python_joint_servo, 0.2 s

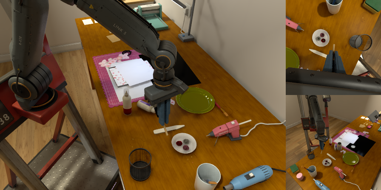R joints -13 15 111 -5 50 -130, 594 107 921, 8 -5 -100, -55 -83 -1, 7. Torso joints 533. Camera 767 -433 1555, -32 67 -67, 90 43 0
arm.servo_j([-0.235, 0.270, 1.930, -0.084, 0.875, -2.269])
arm.gripper.move(0.007)
torso.move(0.533)

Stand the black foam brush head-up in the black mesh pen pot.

arm.servo_j([-0.096, 0.273, 1.887, 0.031, 1.010, -2.424])
